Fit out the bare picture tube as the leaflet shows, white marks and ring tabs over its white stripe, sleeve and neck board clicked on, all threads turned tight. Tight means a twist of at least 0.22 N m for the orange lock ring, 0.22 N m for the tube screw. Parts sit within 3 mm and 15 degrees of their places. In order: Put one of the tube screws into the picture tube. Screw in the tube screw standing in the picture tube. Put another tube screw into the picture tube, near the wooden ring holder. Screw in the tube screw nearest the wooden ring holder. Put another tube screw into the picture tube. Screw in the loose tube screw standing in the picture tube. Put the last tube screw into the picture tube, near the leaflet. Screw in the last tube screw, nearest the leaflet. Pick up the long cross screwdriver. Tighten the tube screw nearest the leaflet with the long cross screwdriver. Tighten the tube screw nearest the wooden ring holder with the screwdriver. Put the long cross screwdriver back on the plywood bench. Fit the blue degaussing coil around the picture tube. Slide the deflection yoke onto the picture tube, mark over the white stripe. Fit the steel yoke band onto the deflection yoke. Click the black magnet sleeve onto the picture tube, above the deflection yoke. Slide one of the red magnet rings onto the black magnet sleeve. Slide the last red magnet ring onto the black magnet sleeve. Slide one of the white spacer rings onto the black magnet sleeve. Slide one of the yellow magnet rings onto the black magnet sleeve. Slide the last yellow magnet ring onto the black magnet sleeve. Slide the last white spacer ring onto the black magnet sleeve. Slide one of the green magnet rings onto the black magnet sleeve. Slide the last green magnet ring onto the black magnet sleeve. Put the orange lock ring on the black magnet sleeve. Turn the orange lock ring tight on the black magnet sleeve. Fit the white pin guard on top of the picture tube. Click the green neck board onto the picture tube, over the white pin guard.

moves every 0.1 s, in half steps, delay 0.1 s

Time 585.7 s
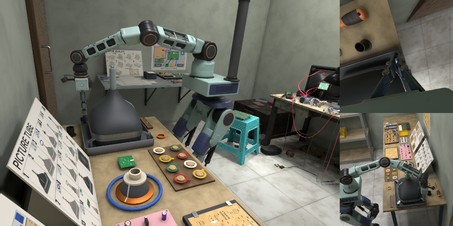C520 R392603518500600500472500596008e473501525

R497500501502608501500
R497500501500610500500
R497500501501610503500e505512487
R497500501502608501500
R497500501502610501500
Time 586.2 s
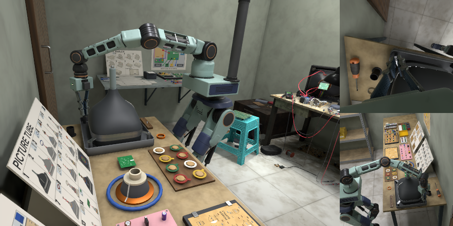C520 R392603518500600500569500572008e475505521

R496500503502608501500e507510490
R498500504502608501500
R498500504500610500500
R499500502502610501500e505512491
R499500502502602501500
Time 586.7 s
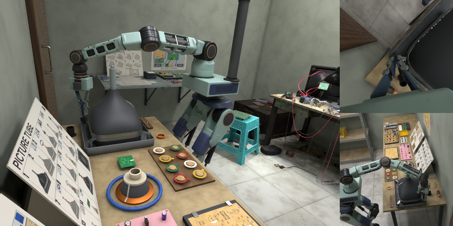C520 R392603518500600499597499476008e475507519

R499498502502562501500
R499498502500522500500
hold
hold
R499498502502452501507
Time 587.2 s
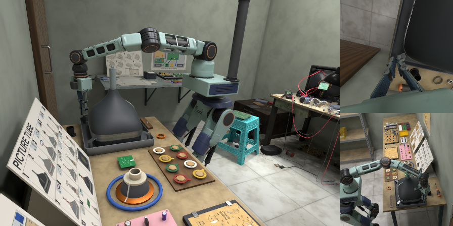C520 R392603518500600500581500441008e476509518

R499498502500406500500e501494503
R501500503500390500500
R502502501500390500500
R501500498500390500500
R500500500498392499500e498492508
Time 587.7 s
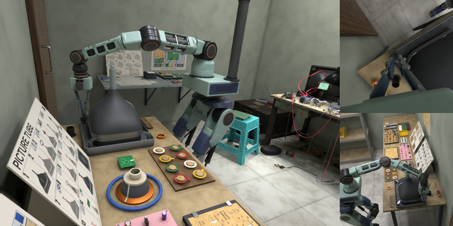C520 R392603518500600501597500524015e475507519

R500500500498390499500
R500500500500390500500
R499500497500390500500
R501500498500392500500e494492508
R500500500500392500500
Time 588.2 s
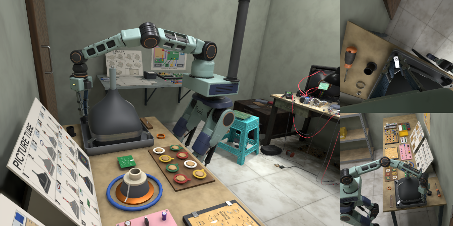C520 R391603518500600500527500596015e474504522

R500500500500390500500
R500500500500390500500e495490511
R500500500500392500500
R500500500500390500500
R500500500498390499500e494494512
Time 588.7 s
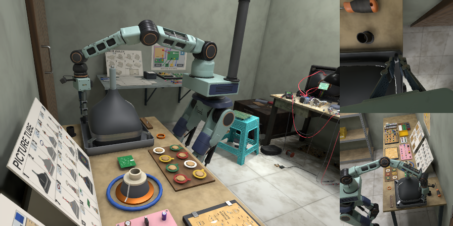C520 R391603518500600500431499572015e473501525

R500500500498390499500
R500500500500392500500
R500500500500392500500
R500500500500390500500
R500500500500390500500
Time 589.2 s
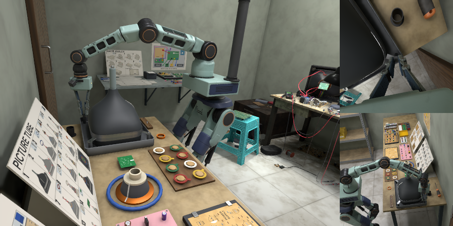C520 R391603518500600500403500476015e471498529

R500500500500390500500e496494512
R500500500500390500500
R500500500500404500492
R502500501500486500500
R500500500500568500500
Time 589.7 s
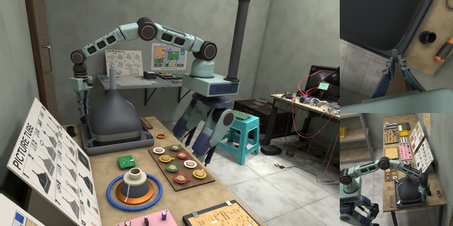C520 R391603518500600500459500409009e470496533

R500500500500602500500
R500500500500610500500e509510478
R500500500500610500497
R500500500502610501500
R498500499502608501500
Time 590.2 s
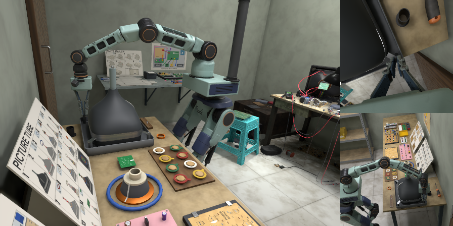C520 R392603518500600500402500482008e471498529

R498500499500610500500
R498500499500610500500
R498500499502608501500e508514479
R498500499502608501500
R498500499500610500500
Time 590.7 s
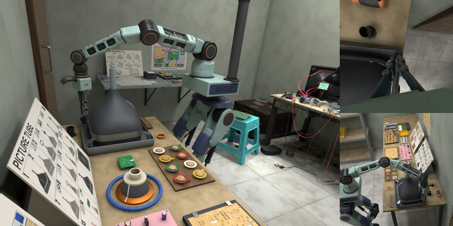C520 R392603518500600500435500576007e473500525

R498500499500610500500
R497500501500608500500e505516487
R497500501502610501500
R497498501502608501500
R497498501502608501500
